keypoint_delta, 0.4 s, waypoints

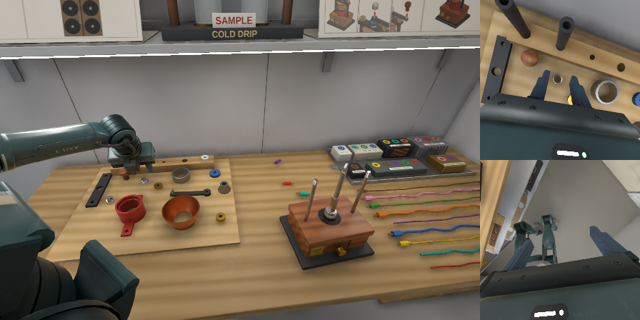R 394 175 -43, 0 100 0, 82 0 -57, 110. L -305 438 563, -10 89 45, 98 1 21, 40. Base. Head 35 35. Camera 1256, 0 58 82, 100 0 0

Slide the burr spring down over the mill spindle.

R500500500 L498501502499499501499499501 B500500500 E500500
